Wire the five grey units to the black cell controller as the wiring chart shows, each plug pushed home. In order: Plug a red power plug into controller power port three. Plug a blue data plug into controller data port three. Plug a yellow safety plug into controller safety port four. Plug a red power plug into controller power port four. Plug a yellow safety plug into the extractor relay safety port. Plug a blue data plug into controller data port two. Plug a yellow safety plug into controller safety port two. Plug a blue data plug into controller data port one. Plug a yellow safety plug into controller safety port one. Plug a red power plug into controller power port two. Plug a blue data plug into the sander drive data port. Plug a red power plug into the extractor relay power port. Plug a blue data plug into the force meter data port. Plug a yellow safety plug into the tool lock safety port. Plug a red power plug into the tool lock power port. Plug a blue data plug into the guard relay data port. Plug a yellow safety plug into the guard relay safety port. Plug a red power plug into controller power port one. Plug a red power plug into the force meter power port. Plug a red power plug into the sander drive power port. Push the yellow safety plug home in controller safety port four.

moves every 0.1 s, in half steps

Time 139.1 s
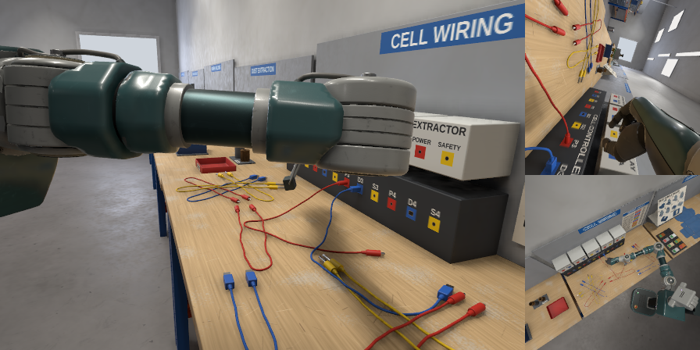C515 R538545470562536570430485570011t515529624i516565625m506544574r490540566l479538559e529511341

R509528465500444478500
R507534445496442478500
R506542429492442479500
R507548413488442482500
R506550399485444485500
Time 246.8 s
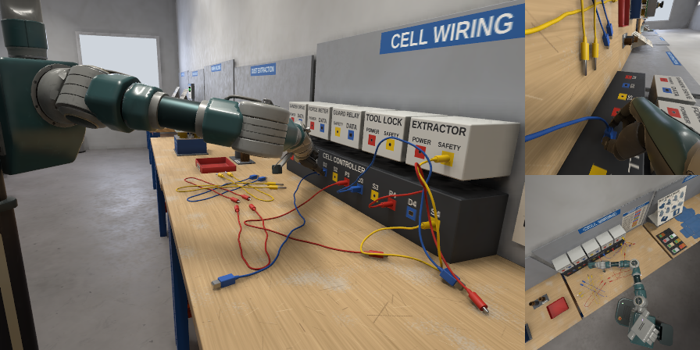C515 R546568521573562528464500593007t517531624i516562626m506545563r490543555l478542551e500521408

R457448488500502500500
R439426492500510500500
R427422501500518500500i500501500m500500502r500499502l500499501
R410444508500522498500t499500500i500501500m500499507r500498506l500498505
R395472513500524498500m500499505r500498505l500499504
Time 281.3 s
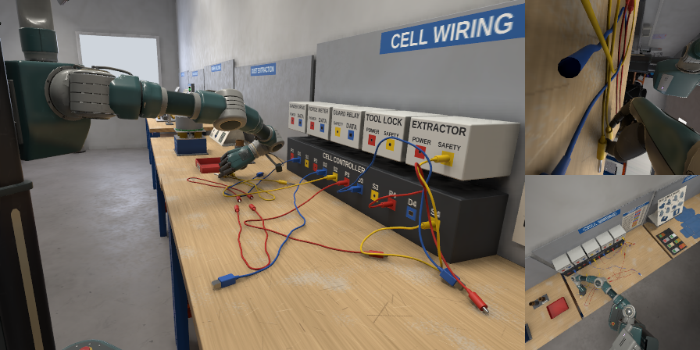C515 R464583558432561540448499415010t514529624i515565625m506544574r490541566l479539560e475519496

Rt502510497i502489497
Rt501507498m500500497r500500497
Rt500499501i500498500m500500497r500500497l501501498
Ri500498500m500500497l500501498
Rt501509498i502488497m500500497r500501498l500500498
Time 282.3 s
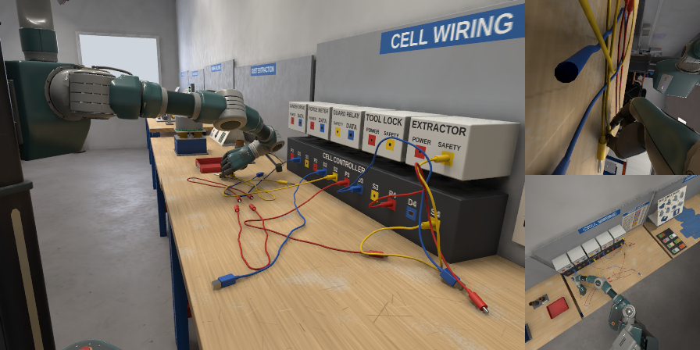C515 R464583558432561540448499415000t515538623i516560625m506544565r490542558l478541553e475519496

Rm500501498
hold
R500494498500504498500
R499460496500512498500
R499424494502524500500t504524489i504474488r499501499e540436437
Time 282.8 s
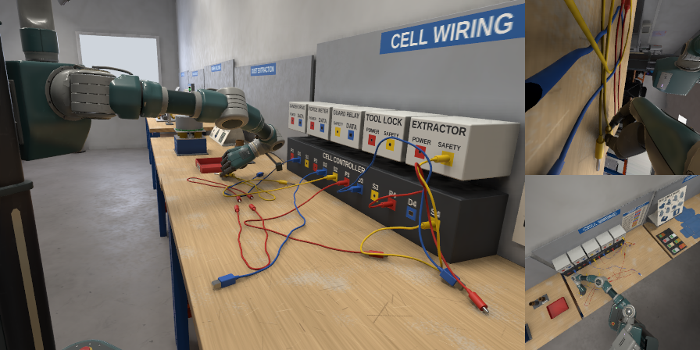C515 R464580558434562543445499417000t515537623i517560625m506545563r490542556l478542551e478516492

R500406488502542500500t504523490i503475489
R504410479500556500500t504525488i504473487
R514430460500562500500
R521452445500564502500
R526472436500564502500
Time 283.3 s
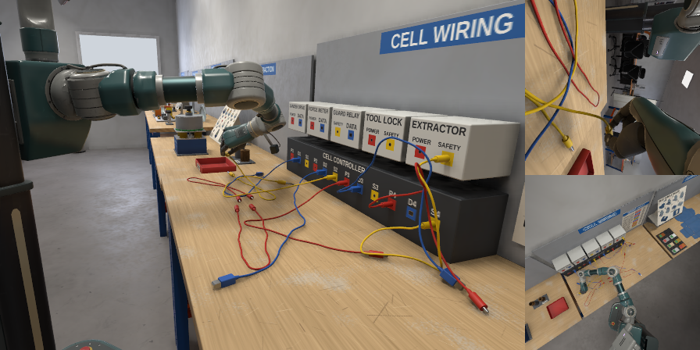C515 R469561551463562569412500453000t515538623i516560625m506545563r490543556l478542551e489501458

R528486435502562502500
R528496439502562502500t504524489i504474488
R534500446500562502500t503516494i502481493m500500499
R540504457500562502500t503508497i501489496l500500499
R547508470500560500500
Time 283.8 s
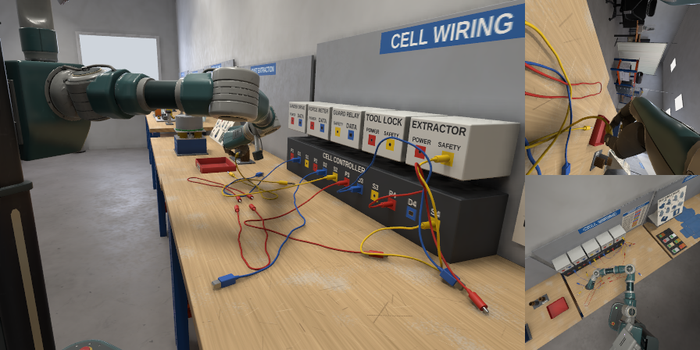C515 R480560537508562578401499511001t516537623i516560625m506545562r490543556l478542551e486507422

R552510485500560500500t502510497i502488496
R555510497500560500500t500512496i502487495
R548510506500552500500m500500501
R539510512500544500500t501516494i503484494l501500501
R533510514500538498500t501519492i503481492
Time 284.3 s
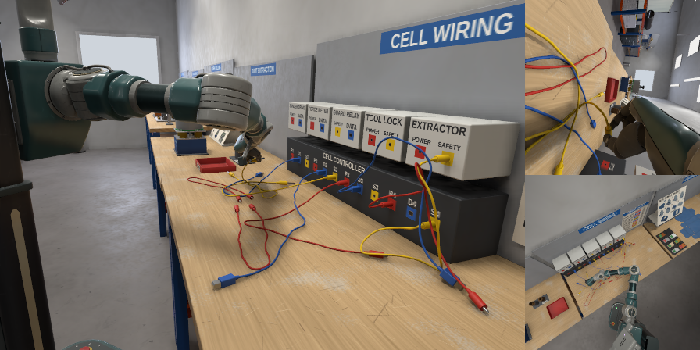C515 R495563536545562564419499558001t517536623i516559625m507545562r490543556l478542550e483509415

R529506512502532498500t501522491i504478491
R523504512502526500500t502525489i505475489
R520506510500524500500t502525488i505474487
R520506510500524500500t501523491i504476490
R521506512500524500500t500514495i503484494m500500499l500500499
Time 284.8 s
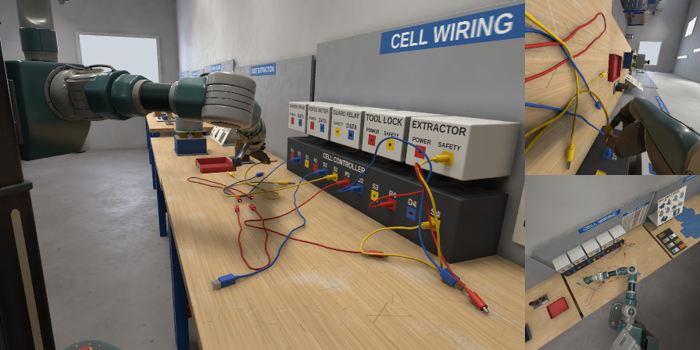C515 R504565538561561551436499577000t517537623i517559625m507545563r490543556l478542551e485508419

R518504511500520500500t499510497i501488496
R516502507500516500500
R513502505500512500500
R513502505500512500500
R512502508500512500500
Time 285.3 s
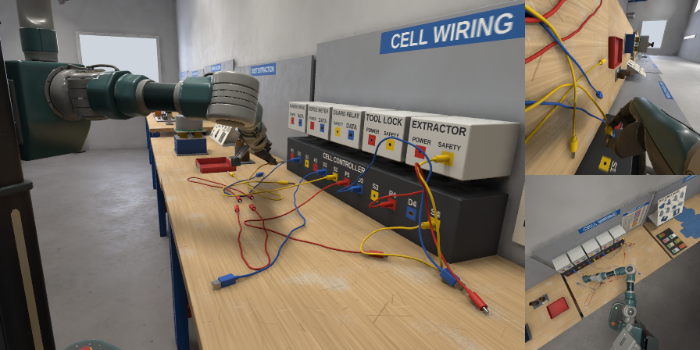C515 R509566540567562541448499586001t515536624i516559625m507545562r490543556l478542550e486508424

R512502508500512498500t502512496m500500501l501500501
R512502508502510498500
R513504505502512500500e499532506
R513504505500512500500e497538505
R511502506500512500500e497540507
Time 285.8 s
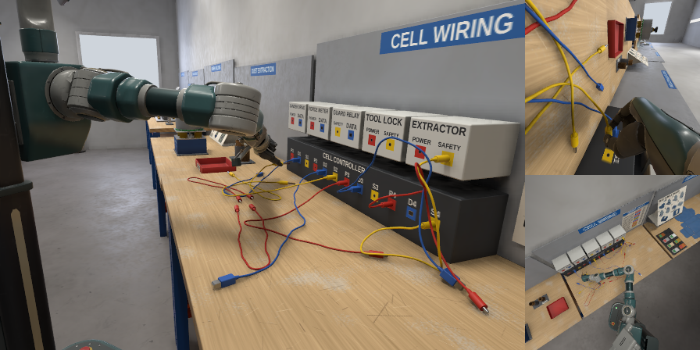C515 R514567542571561534458500591001t516536624i516560625m507545562r490543556l478542551e487514426

R527504511502514500500e498540513
R553508518502514500500e499544525
R553508520500510500500
R526504509t501513495i502487495
Rt501512496i502488496
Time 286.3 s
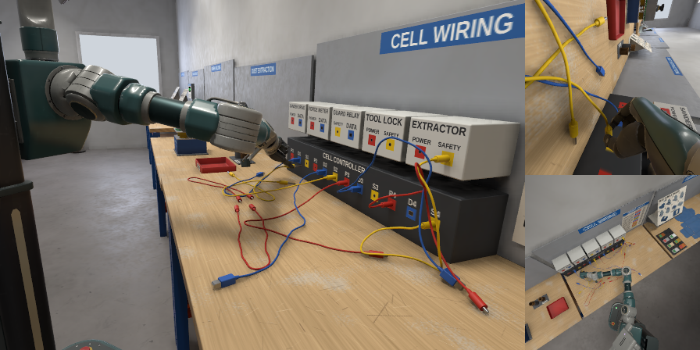C515 R524569546574562527467499594001t516536623i516560625m507545562r490543556l478542551e487523431

hold
hold
hold
R500498502
R503496504502498498500
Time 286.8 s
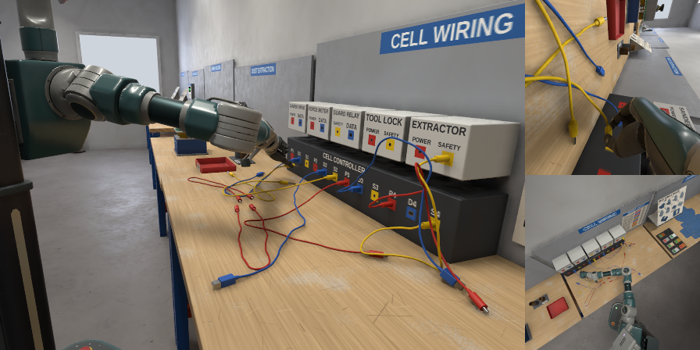C515 R524569546574561527467499594001t516536623i516560625m507545563r490543556l478542551e487523431

R505496503502496498500
R505498503e498512502
R507496505502496498500
R507498505
R507496505502498498500
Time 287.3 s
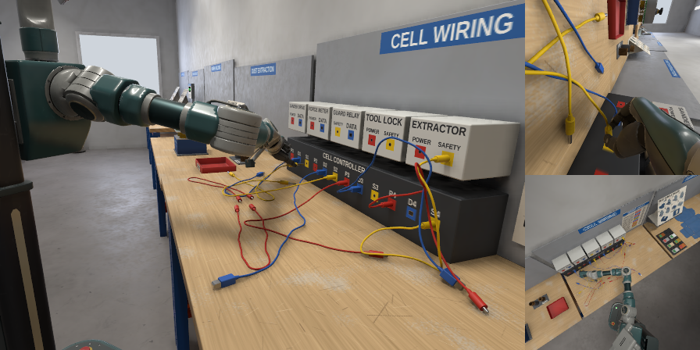C515 R527568547574560530464499593001t516536623i516560625m507545563r490543556l478542551e487524432

R505498503500498498500
R507498503500498498500
R505498503
R504498501
R504498501
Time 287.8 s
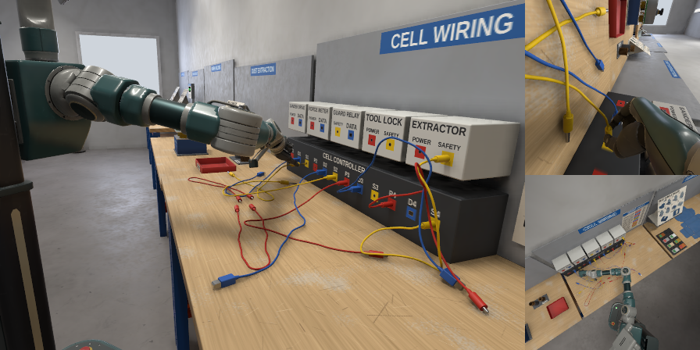C515 R529568548575559531462499593001t516536623i516560625m507545563r490543556l478542551e487525433

R504498501
R505498503
R502498502
R500498500
hold
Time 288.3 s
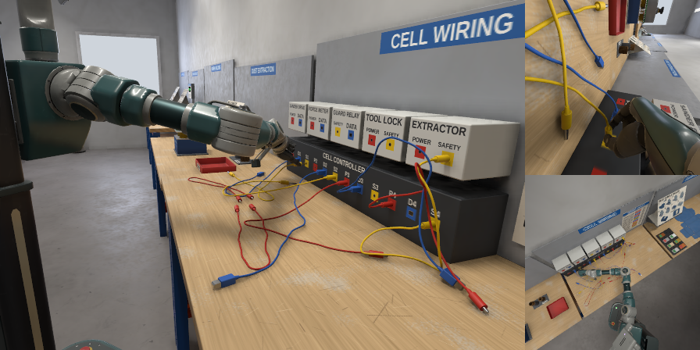C515 R531568549575559531462499593001t516536623i516560625m507545563r490543556l478542551e487525434

hold
hold
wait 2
R498500500500498500500
R502500502
R506498501
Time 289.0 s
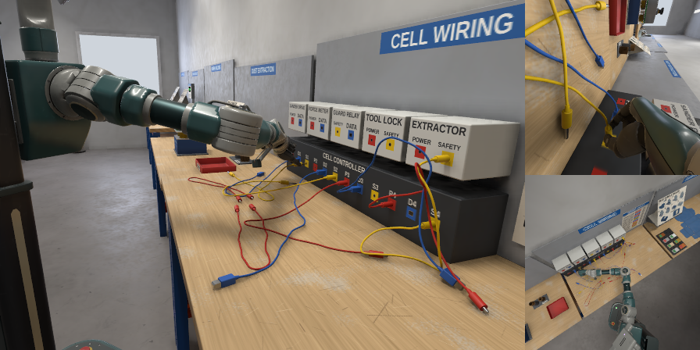C515 R531569549574559531462499592001t516536623i516560625m507545563r490543556l478542551e487525434

R507498503
R511498502t501515495i502485495
R513498502t501518493i502482493
R515498503t501521492i503479492
R511498502t502523490i504476489
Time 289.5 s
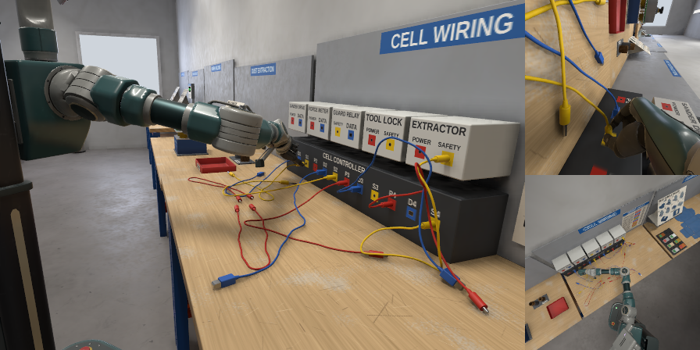C515 R533569550574560532461499592000t517537623i516559625m507545563r490543556l478542551e487525435

R513498502t502526488i505474488
R515500503t502527487i504473487
R517500503
R519500504
R521500504
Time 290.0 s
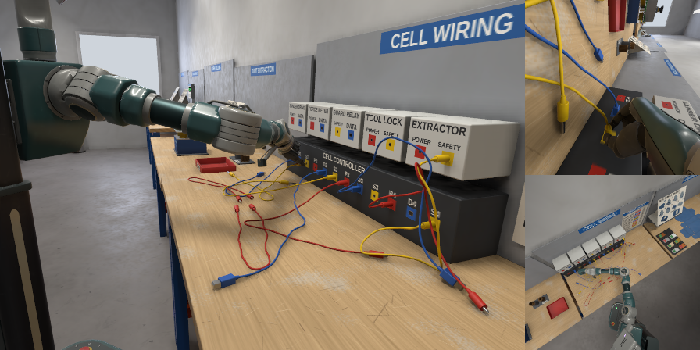C515 R535568550574560532461499592000t517538623i516559625m507545563r490543556l478542551e487525437

R519500502
R515500503
hold
hold
R504500501t500520492i503479491
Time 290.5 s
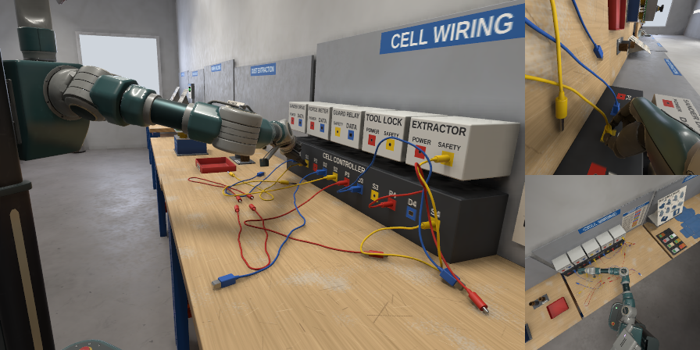C515 R536568551574560532461499592000t517537623i516559625m507545563r490543556l478542551e487525438

R496500501t500507498i501493498
R496500501t500499500i501500500
Rt501499500i501501500
Rt501499500i500502500
R493496497t501499500i500502500
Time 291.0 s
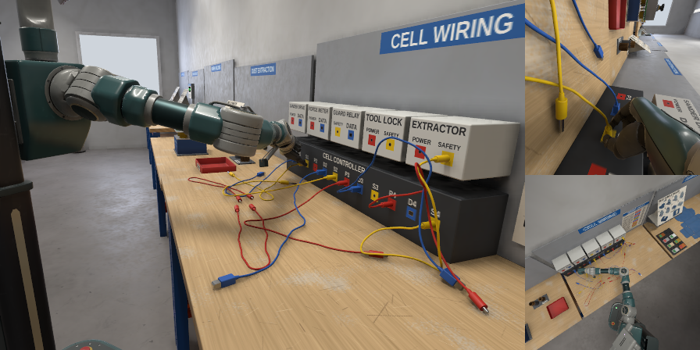C515 R536569551574559531462499592004t517534624i516561625m507545563r490543556l478542551e487526437

R473468489500498500500t500499500i499502500
R450438477500492500500i500501500
R434412468500480500500t500498500m500499502r500499502l500499501
R429400463500470500500t499497500i500501500m500498504r500498504l500498504
R430398457500464500500t498497500i499501500m500498507r501497505l501497504
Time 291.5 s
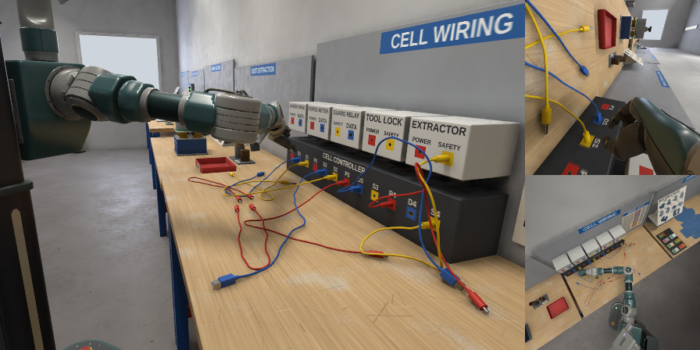C515 R524552546569559541450499586006t517532624i516563625m507544564r490542558l478541552e487516426

R433402450500460502500t498497501m500499507r500499506l501498505
R442418436498458502500l500500503
R449436421498458500500m500501504r500501503l500500503
R460458402500456500500m500500502r500500502e459454421
R470476384500454502500m500500502r500500502l501500502e453472422
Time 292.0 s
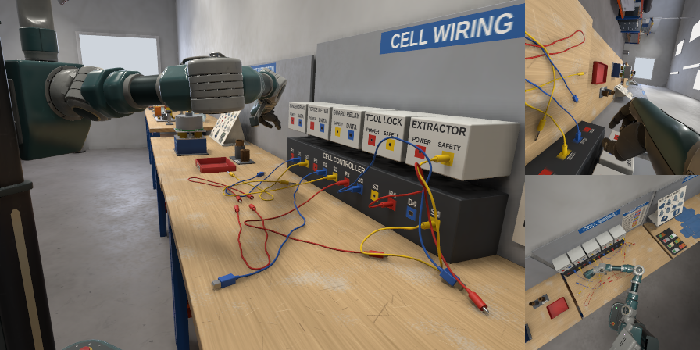C515 R508533527549561563421500561010t515529625i515564625m507543572r490541564l478539558e479501407

R478488374500450502500m499500502
R480494371500448502500r500499501
R482496371500450500500r500499501l500500501
R482498371500450500500
R481510375498450500500e476500474
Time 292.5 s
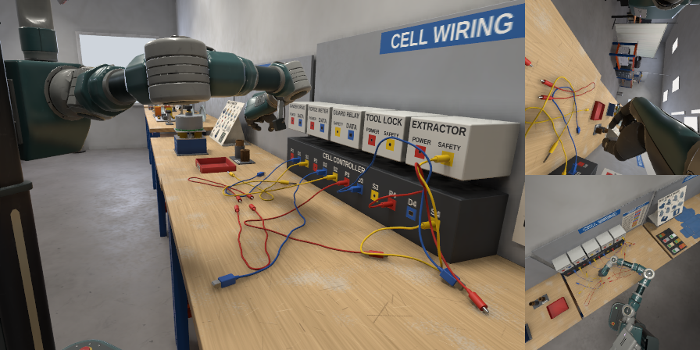C515 R501531493515561578402500520009t515529625i515564625m506543574r490540566l479539560e467496391

R482524379498452500500e484504483
R486554401498454500500e500508498
R490590431498458500500
R494616462498460500500
R495626487498464500500
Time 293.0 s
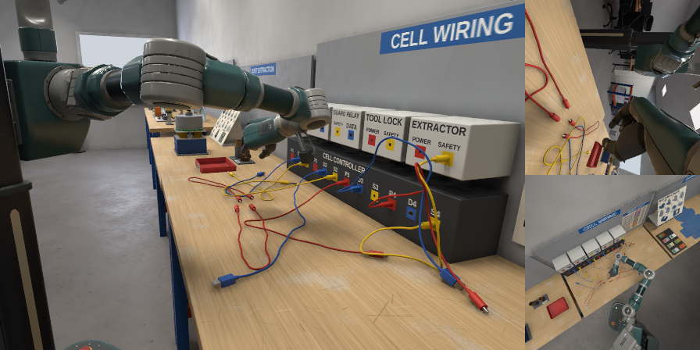C515 R496549470483561578402499479009t515529625i515564625m506543574r490540566l479539560e468498392

R495614505498474498500
R493592514498486498500
R492556510
R495522503
R498502498498500498500
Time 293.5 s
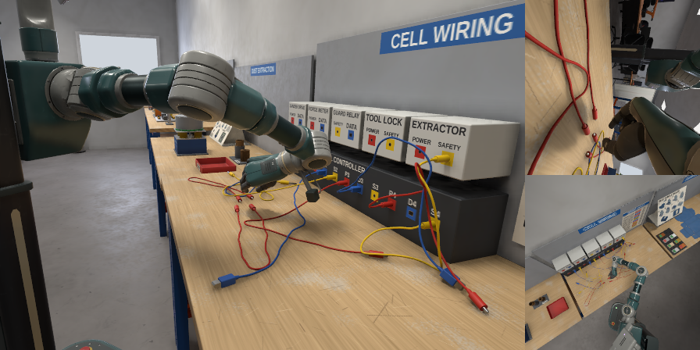C515 R495570471473561574406499467009t515529625i515564625m506543574r490540566l479539560e475502401

hold
hold
R499514504
R500538510500498498500
R502550510
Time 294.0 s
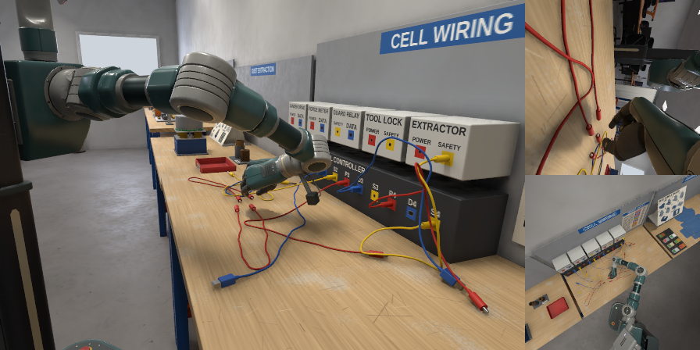C515 R495574472473562574406499466009t515529625i515564625m506543574r490540566l479539560e477503403

R501550506
R498540502
R498528500
R498516498
hold
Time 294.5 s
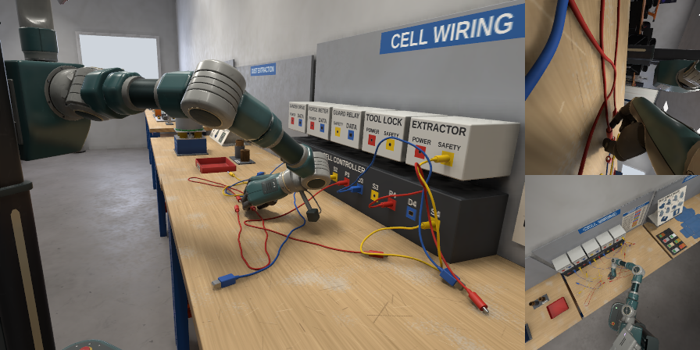C515 R496583473473562574406499466009t514529625i515564625m506543574r490540566l479539560e479505407

hold
Rt501502500
R498502500t501506500i500496501
hold
Rt501506500i501495500
Rt500506500i501491499
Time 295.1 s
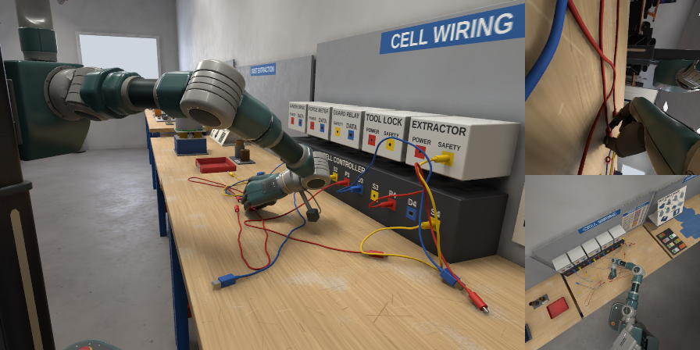C515 R495583473472562574406499466003t515535625i515562626m506543574r490540566l479539560e479505407

Rt500505500
Rt500502499i501492499
Rt502512496i503485495m500500499r500500499l500500499
Rt503523490i505475489m501500497r500500497l501500497
Rt504531485i507466482
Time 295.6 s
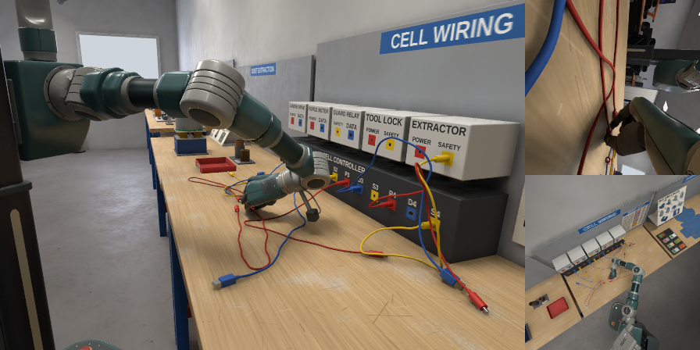C515 R495583473472562574406499465000t515538624i515560626m506543573r490540564l479539558e479506407

Ri507467483m500500497r500500497
Rt504529486m500500497r500500497l501500498
Rm500500497l501500498
Ri507466483m500500497r500500497l500500498
R498498502m500500497r500500497l500500498
R498466502500504498500
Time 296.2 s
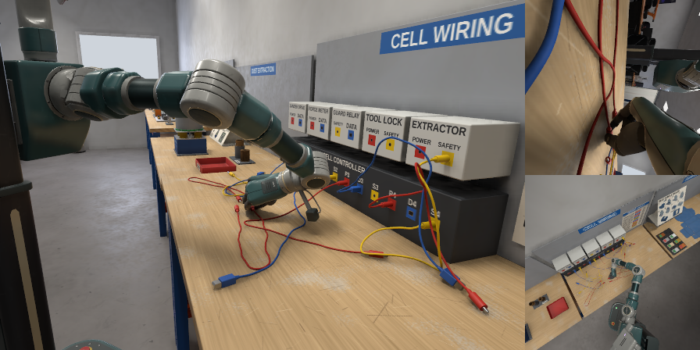C515 R495582473473562573406499466000t515539624i515560626m507544567r490540559l479539554e479505407

R498424502500510498500m500500497r500501497l500501498e478484462
R496392501500520500500t503522491i505473488m500500497l500501498e462478442
R492378502502530500500t503523490i505472487m500500497
R492374502502538500500t504526488i506469485m500501498r500501499l500501499
R495374507502542502500t504529486i506466483m500501498l500501499
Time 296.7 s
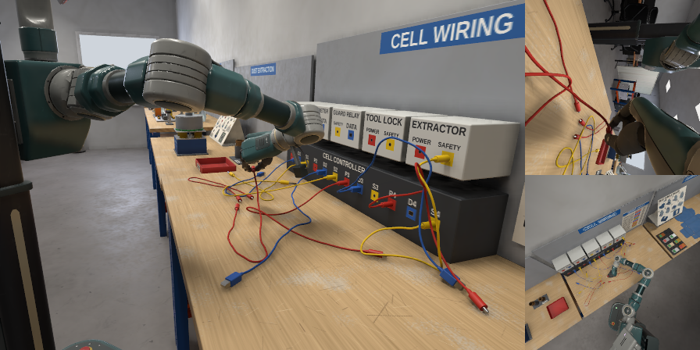C515 R496552474493562578400500491000t515539624i516560626m507544564r490541557l478541552e468498392

R503380526502544502500r499501499
R512394551500546502500r499501499l500501499
R523426581500550502500i506467483r499502499e498496498
R529460604502550500500
R534482618502550500500
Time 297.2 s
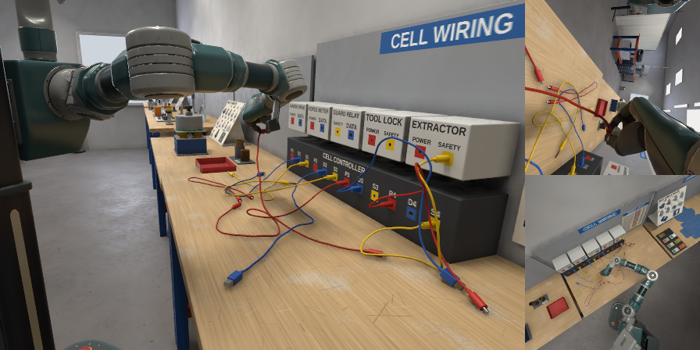C515 R503531493528562573406500535000t514539624i516560626m507545563r489543556l478542551e463494388

R537496621502552500500
R537508621502552500500
R538520615502550500500
R533538591502544500500
R530554567502538498500e535512552
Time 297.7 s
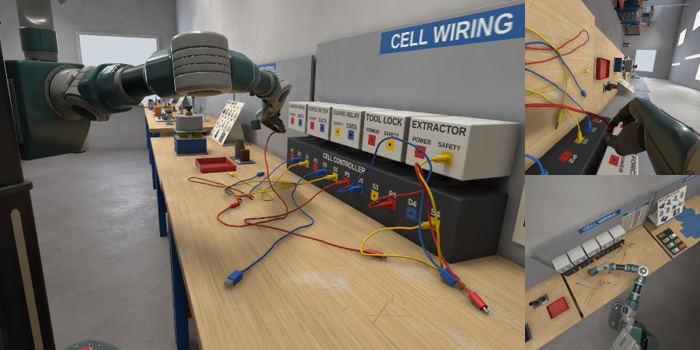C515 R515537521556562554431500572000t514539624i516559626m507545563r489543556l478542551e475493403

R525560550500534498500e530516545
R517558533500526500500
R512554518502520500500t506529486
R510554510502518498500
R508554511500518498500
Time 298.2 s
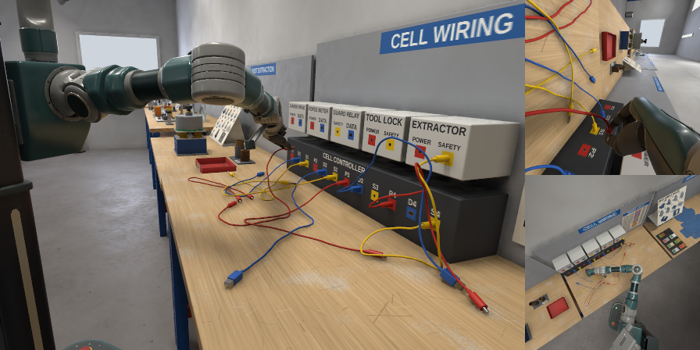C515 R521552527568561541449500586000t515539624i516559626m507545563r489543556l478542551e481497412

R517562515500520500500
R537576521500526500500t504522491i504473488
R550576526500526500500t504514495i503481493m500501499r500501499
R561552528500518500500t504517494i503478491
R555526521500508498500t504521492i503474489
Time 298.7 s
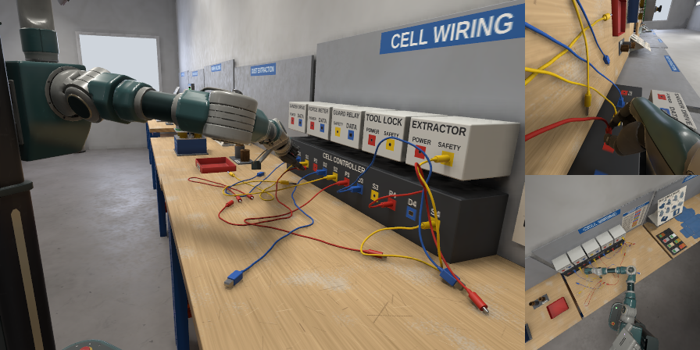C515 R534568533574562527466499594000t516537624i517559626m507546562r490544555l478542550e485517421

R529508510t504525489i504472487m500500501
hold
Rt503517494i503482493
Rt503515495i503484494
Rt502515495
